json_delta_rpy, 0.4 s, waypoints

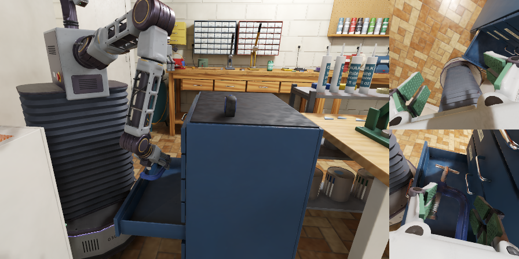R 170 -510 646, 61 39 -69, 55 -84 1, 76. L 505 -53 986, 0 0 -100, 0 -100 0, 112. Camera -257 -1249 1091, 61 72 -33, 77 -64 2

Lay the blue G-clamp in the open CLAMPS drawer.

{"right": {"position": {"x": 12.0, "y": 8.2, "z": -147.6}, "rotation": {"roll": -0.8, "pitch": 1.7, "yaw": -6.0}, "grip": 0.59}, "left": {"position": {"x": -0.1, "y": 0.1, "z": -0.1}}}
